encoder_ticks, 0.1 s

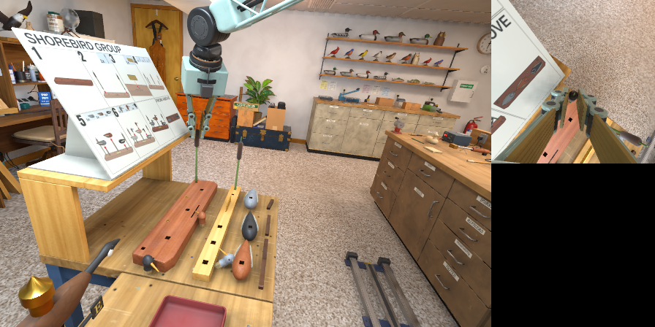R joints 25 64 45 -17 52 42, 1065 -567 1033, 21 -35 -91, -86 -51 0, 16. Torso joints 186. Camera 780 215 1254, 12 -92 -37, -98 -17 9
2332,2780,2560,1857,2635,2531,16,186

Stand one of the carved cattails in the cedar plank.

2332,2782,2562,1856,2631,2532,0,186
